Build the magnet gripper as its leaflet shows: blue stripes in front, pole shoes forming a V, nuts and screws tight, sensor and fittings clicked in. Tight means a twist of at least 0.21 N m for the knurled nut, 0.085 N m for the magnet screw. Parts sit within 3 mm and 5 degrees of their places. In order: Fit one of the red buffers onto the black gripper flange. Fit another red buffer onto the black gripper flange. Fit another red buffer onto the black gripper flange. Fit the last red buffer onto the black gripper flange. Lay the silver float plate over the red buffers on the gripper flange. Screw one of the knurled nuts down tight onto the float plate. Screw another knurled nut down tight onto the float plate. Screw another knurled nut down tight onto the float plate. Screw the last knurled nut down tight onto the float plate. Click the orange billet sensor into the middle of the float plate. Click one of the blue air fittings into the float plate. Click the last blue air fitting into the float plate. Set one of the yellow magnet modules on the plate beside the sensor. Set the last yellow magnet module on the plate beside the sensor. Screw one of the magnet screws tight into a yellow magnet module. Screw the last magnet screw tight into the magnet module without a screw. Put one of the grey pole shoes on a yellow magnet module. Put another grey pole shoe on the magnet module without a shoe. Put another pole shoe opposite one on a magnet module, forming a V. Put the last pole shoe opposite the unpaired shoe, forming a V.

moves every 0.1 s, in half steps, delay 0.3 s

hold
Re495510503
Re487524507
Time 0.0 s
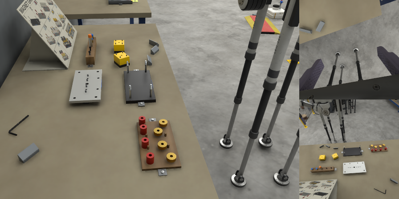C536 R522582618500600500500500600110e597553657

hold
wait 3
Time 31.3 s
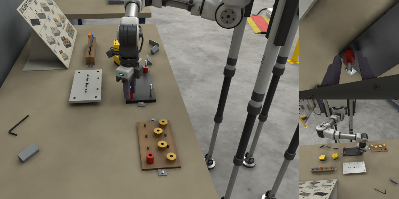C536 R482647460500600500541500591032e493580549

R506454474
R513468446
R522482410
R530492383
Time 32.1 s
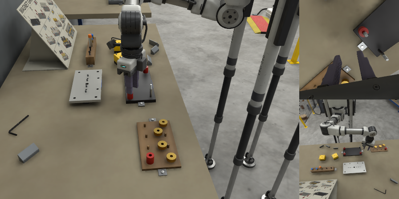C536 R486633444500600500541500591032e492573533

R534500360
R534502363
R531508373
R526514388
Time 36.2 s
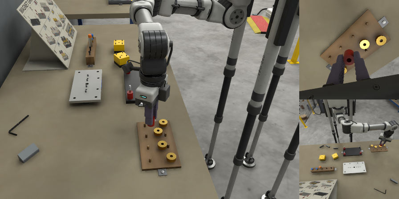C536 R500630404499600499541501591020e497573494

R502500638
R502502635
R502502625
R502504609
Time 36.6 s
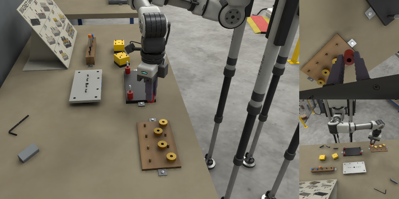C536 R501628434499600499541501591020e492569520

R500508580
R500510551
R500508523
hold
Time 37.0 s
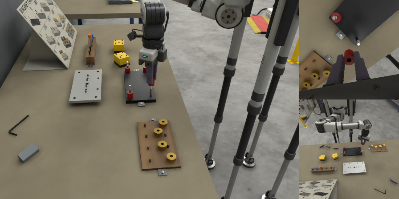C536 R501629457499600499541501591020e494569545

hold
R500500500
hold
hold
R500510500
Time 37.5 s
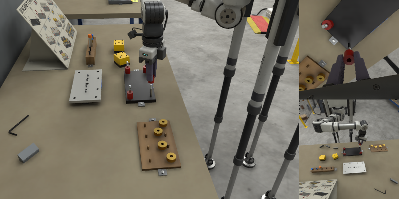C536 R501630462500600500541500591020e496570552

R500520500
R500526500
R500528500
R500536500
R500546500e494528498
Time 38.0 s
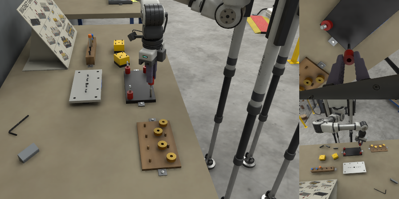C536 R501632462500600500541500591020e496571552

R500548500e494530498
R500546500
R500536500
R500524500
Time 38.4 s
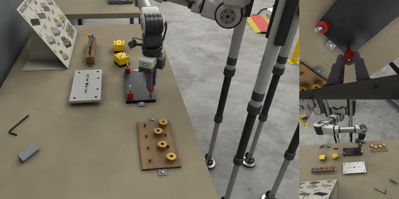C536 R501640462500600500541500591020e495574552

R500512500
hold
hold
R500504500500500500512
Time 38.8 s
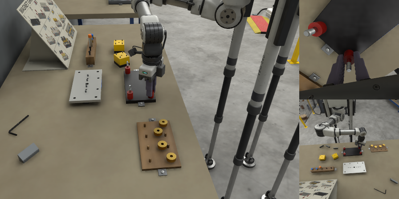C536 R501646462500600500541500591019e494578551

hold
hold
hold
hold
hold
